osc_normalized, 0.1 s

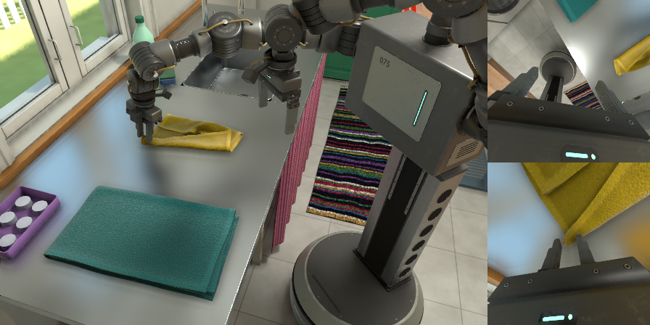R 691 -467 34, 13 -5 -99, -47 88 -10, 30. L 453 -59 299, 0 0 -100, 0 -100 0, 110. Camera 862 563 821, -34 -66 -67, -89 46 1

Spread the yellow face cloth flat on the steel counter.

[0.000, 0.000, 0.000, 0.000, 0.000, 0.000, 0.46, 0.000, 0.000, 0.000, 0.000, 0.000, 0.000, -1.00]
